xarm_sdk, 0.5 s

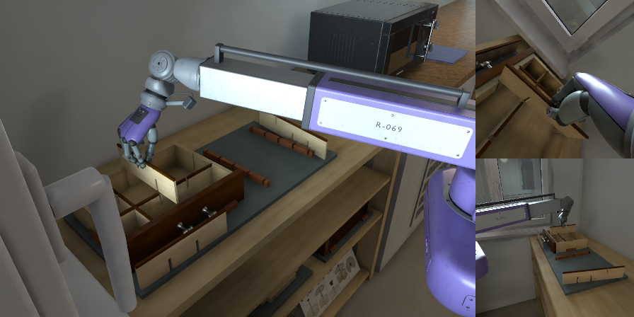R 784 71 165, 8 -8 -99, 34 94 -5, 1, tips 16 40 122, 21 56 121, 4 56 122, -9 32 78, -19 33 70. Base. Camera 273 700 646, 33 -78 -53, -93 -37 -3
arm.set_servo_cartesian([783.9, 70.9, 164.5, -177.3, 6.0, 160.7])
arm.set_gripper_position(9)
arm.move_thumb(15.7, 40.2, 122.3)
arm.move_index(21.4, 56.4, 121.5)
arm.move_middle(4.1, 55.9, 122.2)
arm.move_ring(-8.8, 31.7, 78.4)
arm.move_little(-18.7, 32.7, 70.4)
base.move(0.0, 0.0, 0.0)

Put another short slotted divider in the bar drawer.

arm.set_servo_cartesian([783.9, 70.7, 148.8, -177.3, 6.0, 160.7])
arm.set_gripper_position(0)
arm.move_thumb(16.8, 56.7, 115.3)
arm.move_index(20.8, 49.5, 119.7)
arm.move_middle(4.5, 49.1, 119.0)
arm.move_ring(-8.8, 31.6, 77.9)
arm.move_little(-18.1, 32.1, 71.0)
base.move(0.1, 0.1, 0.0)
